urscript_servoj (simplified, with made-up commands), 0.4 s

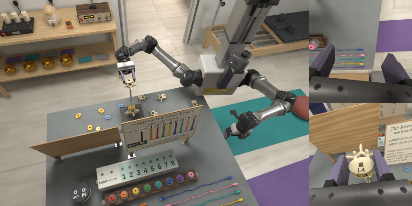R joints 71 137 -50 99 -19 55 -48, 208 -642 412, 95 21 -24, 21 -98 -1, 48. L joints 119 4 -93 71 -62 98 -112, 515 -57 283, 0 0 -100, 0 100 0, 94. Torso joints 336. Base. Camera 915 -585 1258, -54 8 -84, 6 100 5
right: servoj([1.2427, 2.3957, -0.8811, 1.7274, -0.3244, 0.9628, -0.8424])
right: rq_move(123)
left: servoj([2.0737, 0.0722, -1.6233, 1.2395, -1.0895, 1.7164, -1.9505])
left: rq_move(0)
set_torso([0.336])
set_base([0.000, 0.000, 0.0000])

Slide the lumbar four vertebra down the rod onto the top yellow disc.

right: servoj([1.2648, 2.3953, -0.9147, 1.7560, -0.3319, 0.9455, -0.8541])
right: rq_move(155)
